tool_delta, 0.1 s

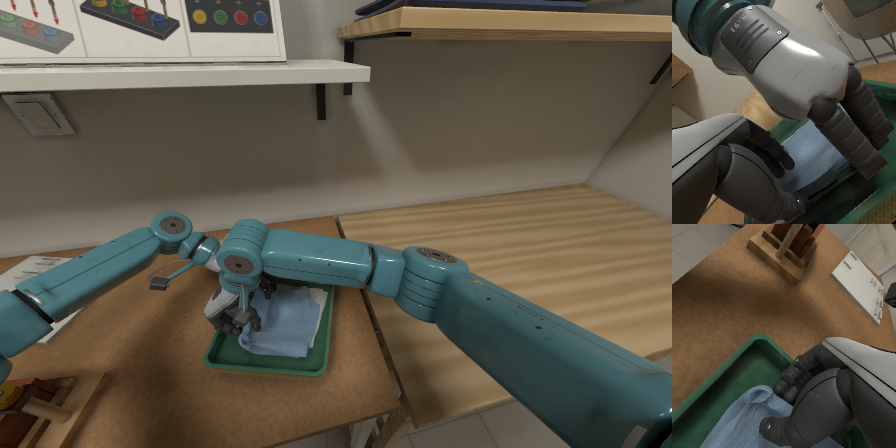R -185 452 232, 26 97 -2, -96 26 7, 29, tips 15 25 124, 21 69 125, 4 69 125. L -180 452 313, 25 97 -2, -96 26 7, 29, tips 15 -25 125, 21 -69 125, 4 -69 125. Base. Head -12 38. Camera 501, 0 62 79, 100 0 0

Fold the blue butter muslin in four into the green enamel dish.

R500503488499500501499t500500500i500500500m500500500 L499502488500500500501t501500499i500500500m500500500 B500500500 E499500
